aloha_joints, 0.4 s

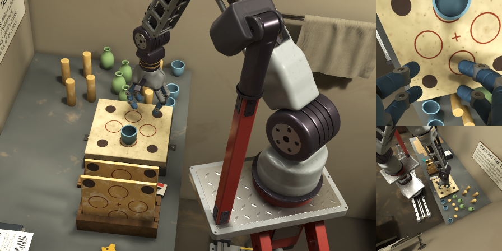R joints -30 42 115 0 23 -27, 658 246 898, 0 0 -100, 56 83 0, 47, tips 18 -32 147, 18 32 147, -18 32 146, -18 -32 147. Torso joints 511. Base. Camera -536 567 2054, 66 -26 -70, -27 -96 9
[-0.516, 0.732, 2.005, 0.004, 0.403, -0.463, 0.38, 0.018, -0.032, 0.147, 0.018, 0.032, 0.147, -0.018, 0.032, 0.146, -0.018, -0.032, 0.147, 0.511, 0.000, 0.000, 0.000]

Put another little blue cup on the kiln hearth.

[-0.340, 0.794, 1.890, -0.004, 0.455, -0.631, 0.38, 0.018, -0.032, 0.147, 0.018, 0.032, 0.147, -0.018, 0.032, 0.146, -0.018, -0.032, 0.147, 0.511, 0.000, 0.000, 0.000]
